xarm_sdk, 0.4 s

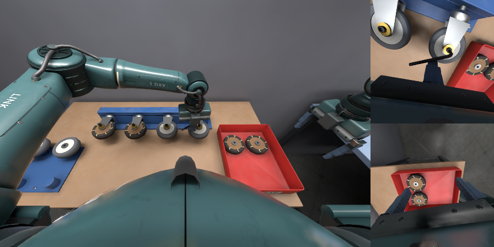R 329 -419 207, 0 0 -100, -99 -17 0, 109. L 427 -33 138, 1 -1 -100, 8 -100 1, 0. Base. Head 0 50. Camera 106 0 549, 64 0 -76, 0 -100 0
right.set_servo_cartesian([329.1, -419.0, 206.7, -180.0, 0.0, -80.3])
right.set_gripper_position(842)
left.set_servo_cartesian([427.0, -32.7, 137.8, 179.4, -0.6, 4.5])
left.set_gripper_position(0)
base.move(0.0, 0.0, 0.0)
head.move(0.1, 49.9)

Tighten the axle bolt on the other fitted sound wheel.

right.set_servo_cartesian([329.0, -418.8, 206.6, -179.9, -0.1, -80.3])
left.set_servo_cartesian([499.1, -6.7, 137.7, 179.6, -0.3, 4.6])
left.set_gripper_position(2)
head.move(0.2, 49.9)
